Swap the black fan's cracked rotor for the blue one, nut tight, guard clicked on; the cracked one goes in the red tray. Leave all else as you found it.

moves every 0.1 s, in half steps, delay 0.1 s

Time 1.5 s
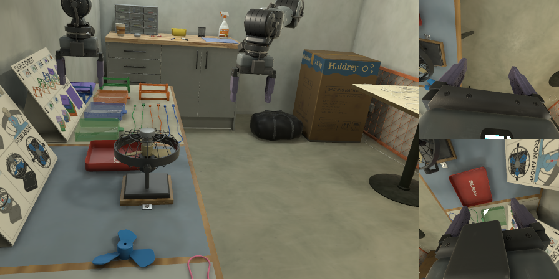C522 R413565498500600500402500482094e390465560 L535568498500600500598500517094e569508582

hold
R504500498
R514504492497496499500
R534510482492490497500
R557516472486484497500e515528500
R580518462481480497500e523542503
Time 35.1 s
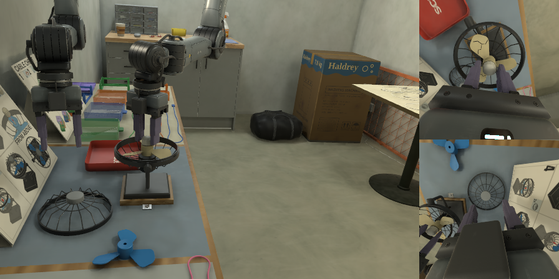C522 R426582425506599486408500461058e396532520 L466590460500600500586500450037e501534543

L499500498501606502500
L500500500500606500500
L500500500500604500500
L500500500500604500500e493490472
L500500500500606500500
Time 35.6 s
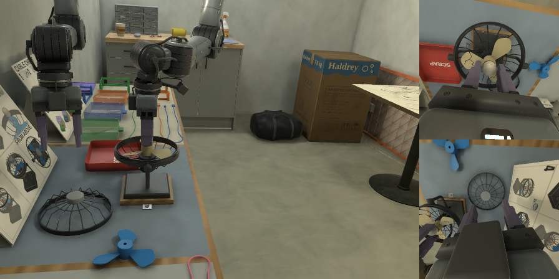C522 R426582425506599486408500461058e396532520 L467590460500600500503500400037e499533539

L501500497500606500500
L500502500500606500500e496494482
L500500500500606500500e496498497
L499500503500606500500e498500501
L500500500500606500500e500498500
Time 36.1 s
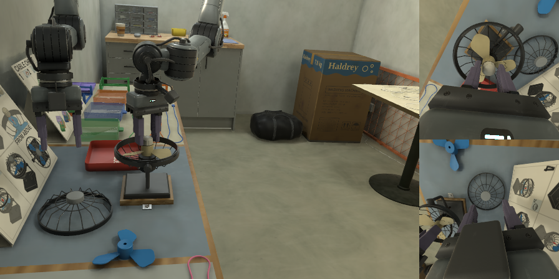C522 R426582425506599486408500461058e396532520 L467590460500600500423500437037e499531533

L500500500500606500500e498500501
L500500500500606500500e498500501
L500500500500582500500
L500500500500540500500
hold
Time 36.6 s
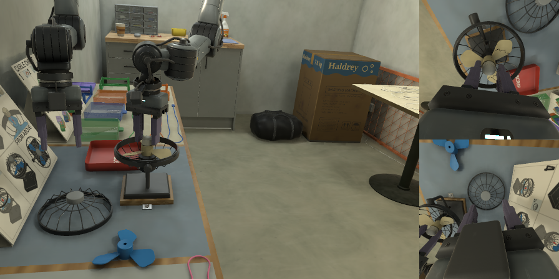C522 R426582425506599486408500461058e396532520 L466590460500600500404500529037e498531533

hold
L500500500500500500463
hold
hold
hold
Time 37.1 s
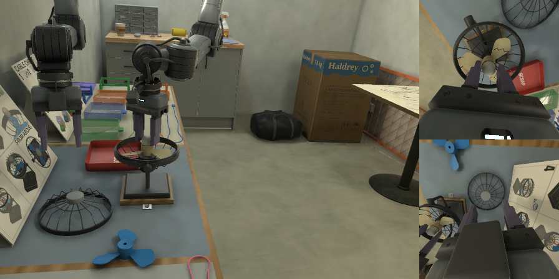C522 R426582425506599486408500461058e396532520 L466590460500600500408500539031e498531532

hold
hold
L500500500500492500500
L500500500500454500500
L500500500500414500500
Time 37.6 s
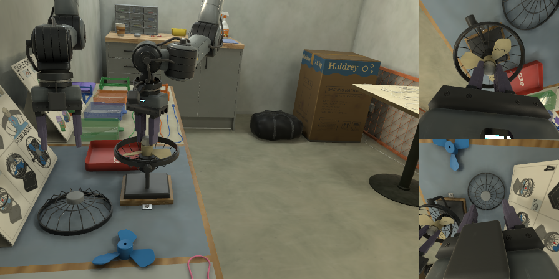C522 R426582425506599486408500461058e396532520 L466590460500600500406500533026e498531532

L500500500500396500500
L500500500500394500500
L500500500500394500500
L500500500500394500500
L500500500500394500500
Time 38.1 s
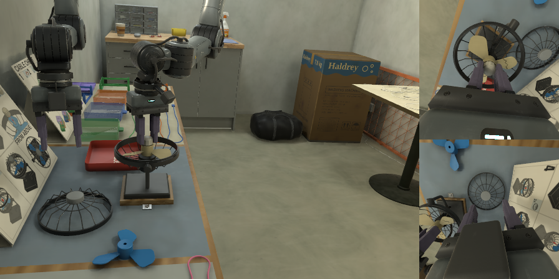C522 R426582425506599486408500461058e396532520 L467590460500600500420500440026e499533539

L500500500500394500500
L500500500500394500500
L500500500500394500500
L500500500500394500500
L500500500500394500500
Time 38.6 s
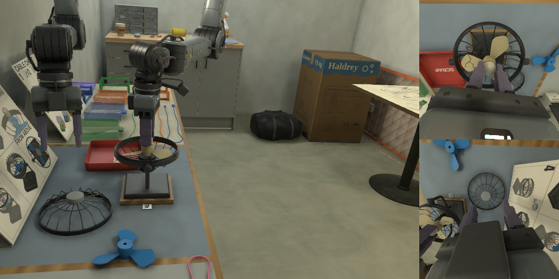C522 R426582425506599486408500461058e396532520 L467590460500600500509500400026e501534542

L500500500500394500500
L500500500500394500500
L500500500500394500500
L500500500500394500500
L500500500500394500500
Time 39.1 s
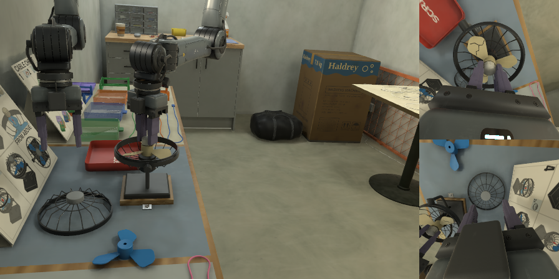C522 R426582425506599486408500461058e396532520 L467590460500600500590500456026e502534543

L500500500500394500500
L500500500500394500500
L500500500500394500500
L500500500500394500500e490492480
L500500500500394500500
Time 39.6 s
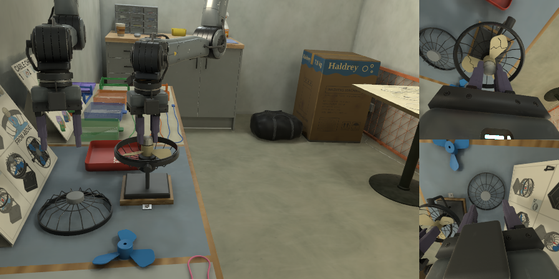C522 R426582425506599486408500461058e396532520 L467590460500600500585500553026e502534541

L498500501500394500500
L498500501500394500500
L500500500500394500500
L500500500500394500500
L500500500500394500500e493496490
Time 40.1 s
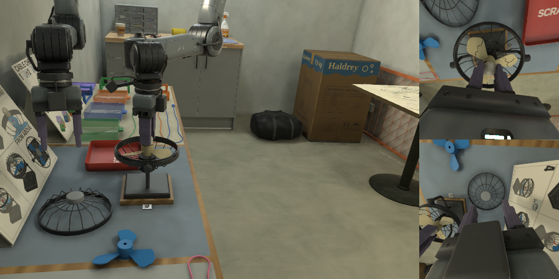C522 R426582425506599486408500461058e396532520 L467590460500600500500500600026e499532535

L500500500500394500500e499500498
L500500500500394500500e500500500
L500500500500394500500e501500502
L500500500500392500500e500500500
L500500500500400500500e499500498
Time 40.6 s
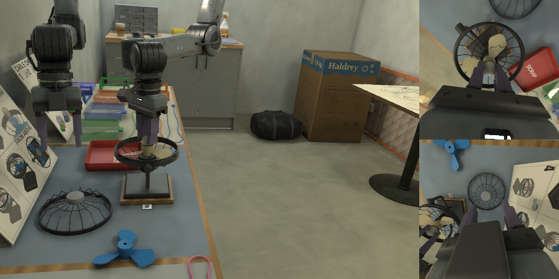C522 R426582425506599486408500461058e396532520 L467590460500600500416500553026e498531534

L500500500500438500500
L500500500500478500500
hold
hold
L500500500500502500510
hold
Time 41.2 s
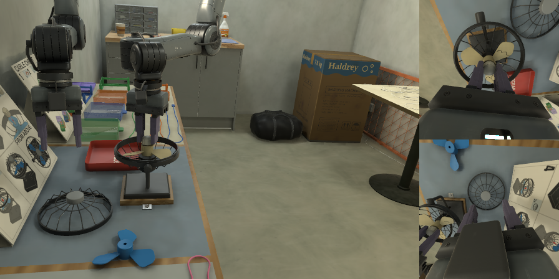C522 R426582425506599486408500461058e396532520 L467590460500600500402500518026e497531533

L500500500500500500500
hold
hold
hold
L500500500500524500500
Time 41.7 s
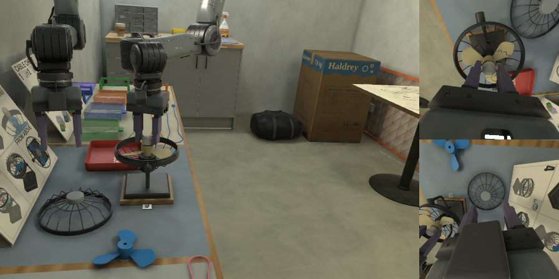C522 R426582425506599486408500461058e396532520 L467590460500600500402500518036e497531533

L500500500500568500500
L500500500500596500500
L500500500500606500500
L500502500500606500500
L500500500500606500500
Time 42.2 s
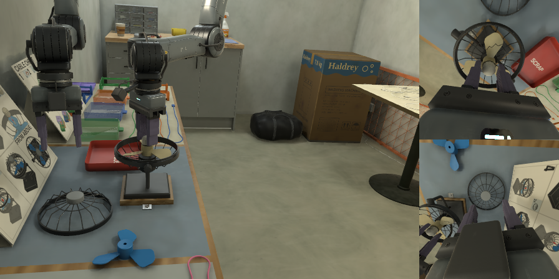C522 R426582425506599486408500461058e396532520 L466590460500600500440500580036e500532537

L500500500501606502500
L501500502501606502500
L500500500499606503500
L500500500498606501500
L500500500500604500500
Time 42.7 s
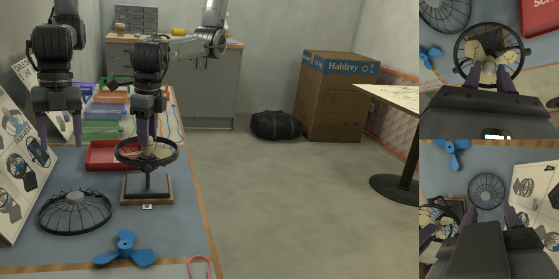C522 R426582425506599486408500461058e396532520 L466590460500600500537500593036e502534541

L500500500500604500500
L500500500501606502500
L500500500501606502500
L500500500500606500500
L500500500500606500500
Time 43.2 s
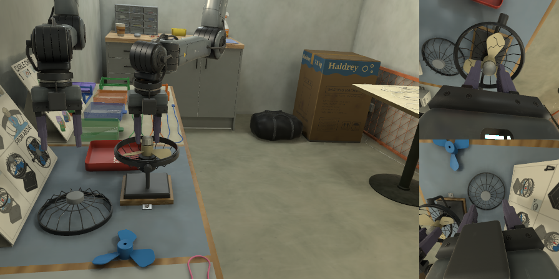C522 R426582425506599486408500461058e396532520 L466590460500600500598500519036e502534543

L500500500500606500500
L500500500500606500500
L500500500500606500500
L500500500500606500500
L500500500501606502500
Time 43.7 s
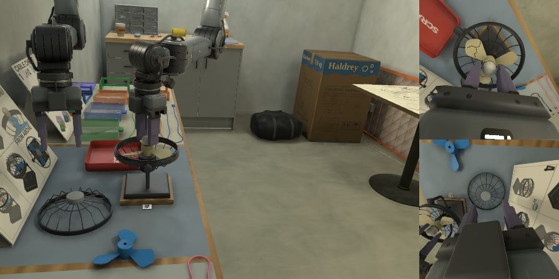C522 R426582425506599486408500461058e396532520 L467590460500600500575500433036e501534542

L500500500501606502500e489492477
L500502500500606500500
L499500498500606500500
L500500500500604500500
L500500500500604500500
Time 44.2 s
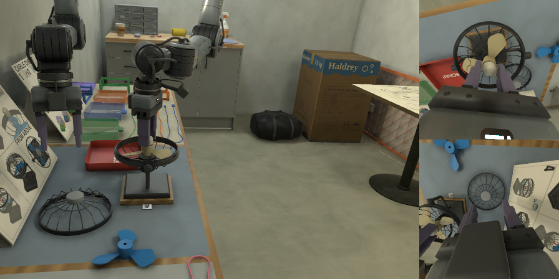C522 R426582425506599486408500461058e396532520 L466590460500600500473500404036e499532537

L500500500500606500500e495496485
L499498498500606500500e496500497
L499500503502606499500e498500501
L501502502500606500500e499498498
L500500500500606500500e500500500
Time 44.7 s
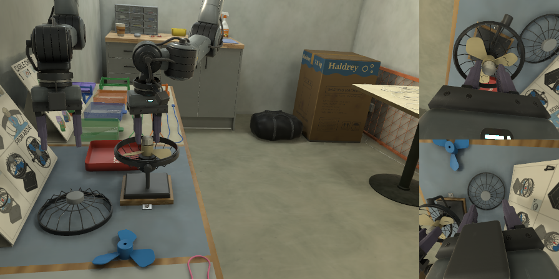C522 R426582425506599486408500461058e396532520 L466590460500600500404500472036e498531533

L502500499500606500500e501500502
L498500501500582500500
L500500500500540500500
hold
hold
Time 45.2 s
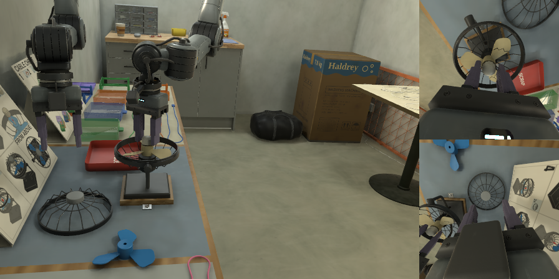C522 R426582425506599486408500461058e396532520 L467590460500600500408500539036e499531533

L500500500500500500500
L500500500500500500464
hold
hold
hold
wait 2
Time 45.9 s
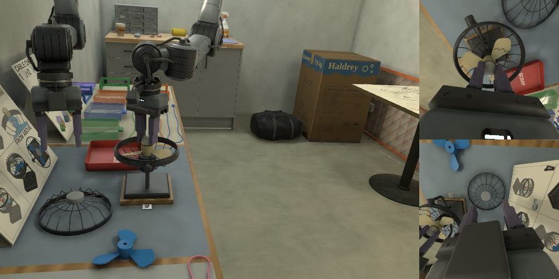C522 R426582425506599486408500461058e396532520 L467590460500600500408500539026e498531532

L500500500500476500500
L500500500500432500500
L500500500500402500500
L500500500500396500500
L500500500500394500500
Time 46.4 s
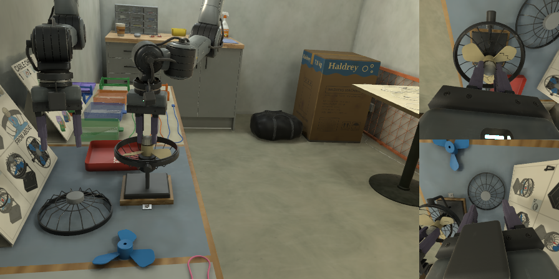C522 R426582425506599486408500461058e396532520 L467590460500600500400500496025e499532536

L500500500500394500500
L500500500500394500500
L500500500500394500500
L500500500500394500500
L500500500500394500500
